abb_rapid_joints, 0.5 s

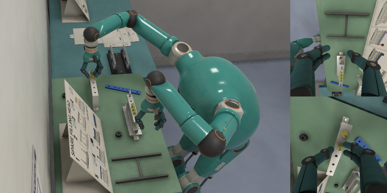R joints 119 87 -78 97 -75 95 26, 520 -333 106, 0 0 -100, -98 -20 0, 22, tips 0 -20 146, 12 19 147, -12 19 147. L joints 132 75 -68 115 -60 102 65, 407 164 193, 0 0 -100, 98 -17 0, 42, tips 0 30 146, 12 -29 147, -12 -29 147. Torso joints 371. Base. Camera 856 1053 1202, -32 -69 -65, -93 35 8
T_ROB_R: MoveAbsJ [119.5,86.8,-78.5,96.7,-74.7,94.7,25.7], vmax, fine, tool0;
T_ROB_R: g_MoveTo 22.2;
T_ROB_R: Set_thumb [0.0,-20.3,146.0];
T_ROB_R: Set_index [11.5,18.9,146.9];
T_ROB_R: Set_middle [-11.5,19.1,146.6];
T_ROB_L: MoveAbsJ [132.4,74.5,-68.2,115.4,-60.4,102.1,65.3], vmax, fine, tool0;
T_ROB_L: g_MoveTo 42.2;
T_ROB_L: Set_thumb [0.0,30.2,145.8];
T_ROB_L: Set_index [11.5,-29.1,146.7];
T_ROB_L: Set_middle [-11.5,-29.2,146.7];
Set_torso [371.2];
Set_base [0.0,0.0,0.0];

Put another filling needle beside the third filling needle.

T_ROB_R: MoveAbsJ [118.7,86.9,-78.6,97.4,-75.1,93.6,26.0], vmax, fine, tool0;
T_ROB_R: g_MoveTo 11.0;
T_ROB_R: Set_thumb [0.0,-14.3,146.0];
T_ROB_R: Set_index [11.5,12.9,146.9];
T_ROB_R: Set_middle [-11.5,14.1,146.6];
T_ROB_L: g_MoveTo 42.0;
T_ROB_L: Set_thumb [0.0,30.1,145.8];
T_ROB_L: Set_index [11.5,-29.2,146.7];
T_ROB_L: Set_middle [-11.5,-29.3,146.7];
Set_base [-0.2,0.0,0.0];
